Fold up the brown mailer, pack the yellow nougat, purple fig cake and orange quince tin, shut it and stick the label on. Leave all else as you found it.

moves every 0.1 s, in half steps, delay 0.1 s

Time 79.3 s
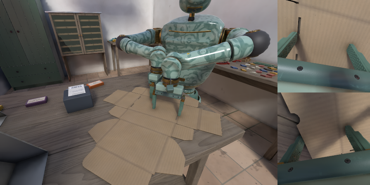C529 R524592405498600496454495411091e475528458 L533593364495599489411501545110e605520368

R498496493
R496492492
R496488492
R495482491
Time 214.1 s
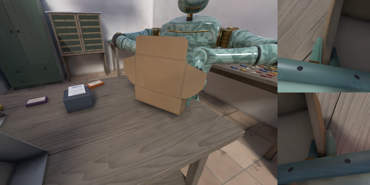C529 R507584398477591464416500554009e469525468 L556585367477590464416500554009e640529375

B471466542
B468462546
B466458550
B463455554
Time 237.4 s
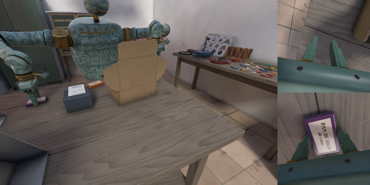C529 R364592388500600500545500411056e307518427 L531564458505600493414500448028e553514530

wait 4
R498500499
hold
hold
R500500500
hold
R500498500
R499486502
R500466503
R502438501
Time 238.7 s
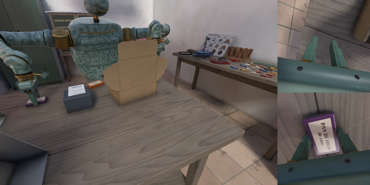C529 R364590388500600500545500410056e307517428 L531564458505600493414500448028e553514530

R504416501500502500500e495498509
R520398503500518500500
R539388508500536500500
R557390512502544501500
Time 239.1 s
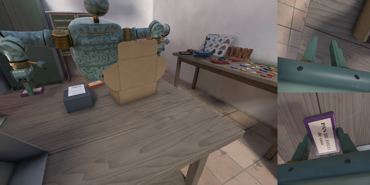C529 R366575388500600499540499408056e306517429 L531564458505600493414500448028e553514530

R570400514500544500500
R590424517500544500500
R607450523500544500500e592534399
R620474525500544500500e597506408
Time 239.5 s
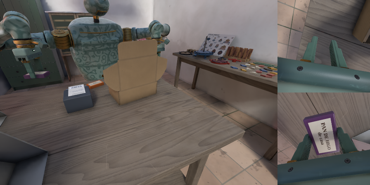C529 R383553392500600500505500400056e321523410 L531564458505600493414500448028e553514530

R623488528498544499500e600478424
R623496528498544499500e605474435
R625498529500544497500
R625500529500544497500
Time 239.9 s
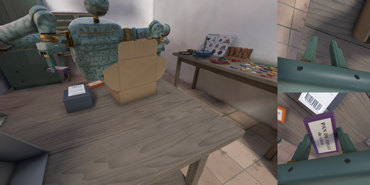C529 R409551397499600500472499404056e344518395 L531564458505600493414500448028e553514530

R625500529500544497500
R625498529500544497500
R623498531500544497500e622482487
R623500531498546496500e622486497
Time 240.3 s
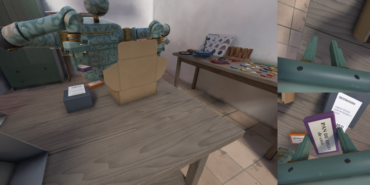C529 R435551403498600500443499418056e370513389 L531564458505600493414500448028e553514530

R625502529498546496500
R625510529500544497500
R622522529500540497500
R609546527498526496500e600530525
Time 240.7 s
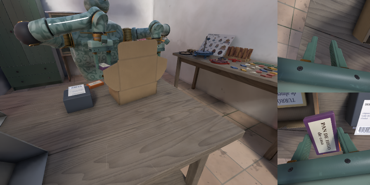C529 R461552409498600500419499441056e396509392 L531564458505600493414500448028e553514530

R592564522
R557548514
hold
hold
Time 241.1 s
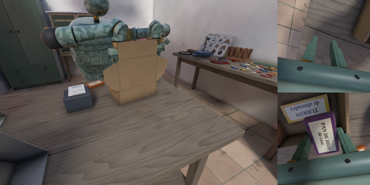C529 R477562412499600500415499448056e408516396 L531564458505600493414500448028e553514530

hold
R512524484
R525546471
R524560473
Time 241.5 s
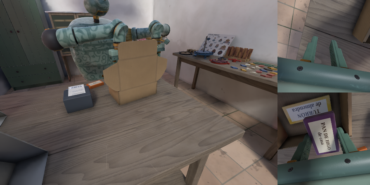C529 R479565410500600500415500447056e409520396 L531564458505600493414500448028e553514530

R517566478
R509570489
R502568497
R500552500
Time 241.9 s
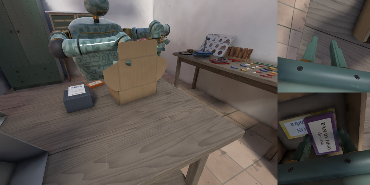C529 R482580406500600500415500448056e411530397 L531564458505600493414500448028e553514530

R499532502
R499516502
R499510502500500500513
hold
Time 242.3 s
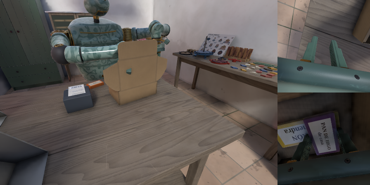C529 R482587406500600500415500447058e411533398 L531564458505600493414500448028e553514530

hold
hold
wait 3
R499458502e500480497 L452500496497520500500
R498416503e499454494 L405502489494540501506
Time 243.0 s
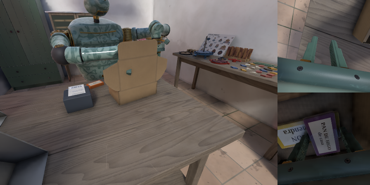C529 R482586406500600500415500448069e411532398 L530564458504600492414500450028e553515529

R488402516 L383502484494550501500
R473416525 L384504486493550502515
R441446510500500500500 L384504486493550502500
R409474487498500499500 L384504486493550502515
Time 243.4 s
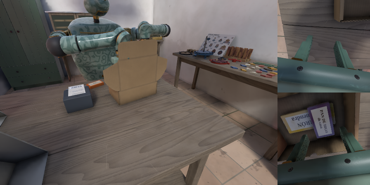C529 R480569409500600499415500447069e409522396 L509565455501599488402498479049e552515519

R390490472497500498500 L383502484493550502500
R387492470497502498500e384502473 L384502486493550502515
R388492471497502498500e384504483 L386502487493550502500
R387492472496500499500e382502492 L381504486492550504509
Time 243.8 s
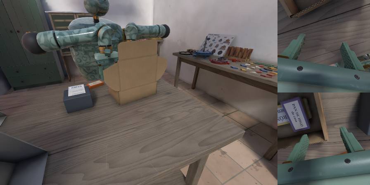C529 R456565404503600496415501448069e381520389 L481566451494598484402497520079e544516497

R387492472496500499500e385502501 L381504486492550504500
R396492474496500499500 L386502487492550501500
R433496485 L383502487492550501500
R475500496 L383502487492548504500e421526423
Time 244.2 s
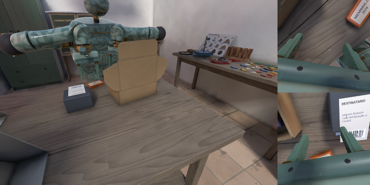C529 R433563398505600492415501448069e360520390 L457567448487597482416499555088e530518478

L387504488495534503500e416522429
R500500500 L396504487496518502500e414508438
L431502491e443502463
L474498497499502502500
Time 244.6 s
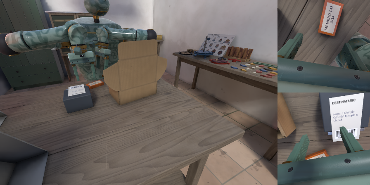C529 R433563398505600493415500448069e360520390 L436567446482597483429500571088e517521467

hold
hold
hold
hold
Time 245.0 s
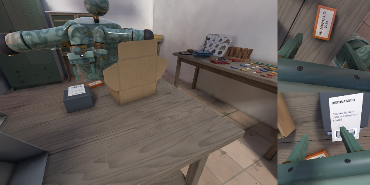C529 R432563398505600493415500448069e360520390 L433567446481597483430499571088e514521466

hold
R499498502 L500500500
hold
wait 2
L486524489
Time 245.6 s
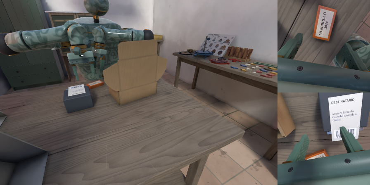C529 R432563398505600493415500448069e359520390 L433567445481597482430499571088e514521466

L473550476
L468564473
L473566476
L483570486497500500500e481562498
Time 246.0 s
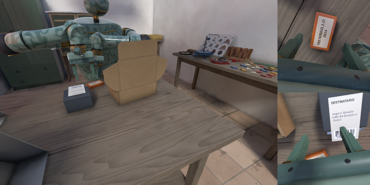C529 R432563398505600493415500448069e359520390 L427580440481597483430499571088e508531463

L492570494497502500494e491562505
L497554498e497548508
L500534500498500499494
L500516503
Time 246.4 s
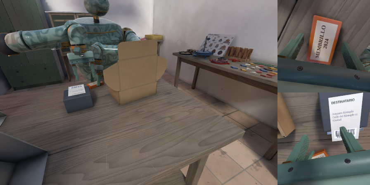C529 R432563398505600493415500448069e359520390 L426592439482597482431500572076e507541464

L499506502500500500494
hold
L500498500500500500494
hold
